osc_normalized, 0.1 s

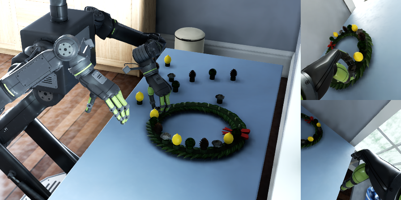R 381 -412 1076, 0 0 -100, 100 0 0, 96, tips 15 -12 123, 21 106 124, 4 106 125, -13 107 122, -28 104 102. L 397 45 836, 1 0 -100, -88 47 0, 27, tips 14 -26 124, 23 -68 125, 6 -69 124, -10 -43 56, -22 -42 51. Base. Camera 847 -1455 1775, -26 83 -50, 95 31 2

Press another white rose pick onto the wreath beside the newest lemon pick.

[-0.005, -0.001, 0.002, 0.000, 0.000, 0.000, -1.00, 0.000, 0.000, 0.000, 0.000, 0.000, 0.000, 0.000, 0.000, 0.000, 0.000, 0.000, 0.000, 0.000, 0.000, 0.000, -0.002, -0.001, -0.026, 0.000, 0.000, 0.000, 0.75, 0.000, 0.000, 0.000, 0.000, 0.000, 0.000, 0.000, 0.000, 0.000, 0.000, 0.000, 0.000, 0.000, 0.000, 0.000, 0.000, 0.000, 0.000]
